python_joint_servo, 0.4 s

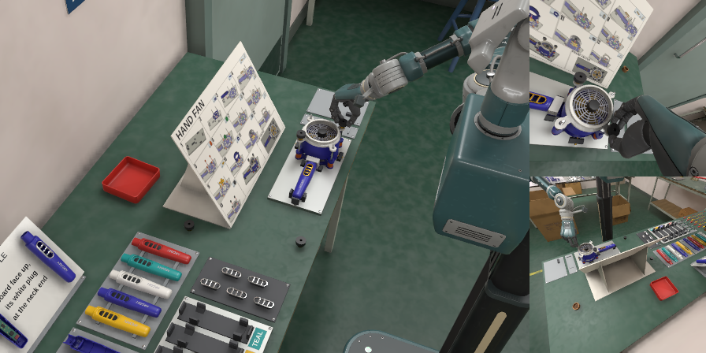R joints 76 99 -109 125 31 -47 75, 375 -409 856, -3 -2 -100, 94 -35 -2, 17, tips 15 31 124, 24 64 125, 6 62 125, -10 42 56, -22 42 50. Torso joints 709. Base. Camera 183 906 1963, 21 -66 -72, -94 -35 5
arm.servo_j([1.329, 1.721, -1.908, 2.182, 0.535, -0.821, 1.309])
arm.gripper.move(0.017)
arm.move_thumb(0.015, 0.031, 0.124)
arm.move_index(0.024, 0.064, 0.125)
arm.move_middle(0.006, 0.062, 0.125)
arm.move_ring(-0.010, 0.042, 0.056)
arm.move_little(-0.022, 0.042, 0.050)
torso.move(0.709)
base.move(0.000, 0.000, 0.000)

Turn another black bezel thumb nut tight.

arm.servo_j([1.352, 1.451, -1.898, 2.169, 0.651, -1.515, 2.157])
arm.gripper.move(0.002)
arm.move_thumb(0.017, 0.043, 0.120)
arm.move_index(0.022, 0.058, 0.123)
arm.move_middle(0.006, 0.055, 0.122)
arm.move_ring(-0.010, 0.041, 0.057)
arm.move_little(-0.021, 0.042, 0.051)
torso.move(0.710)
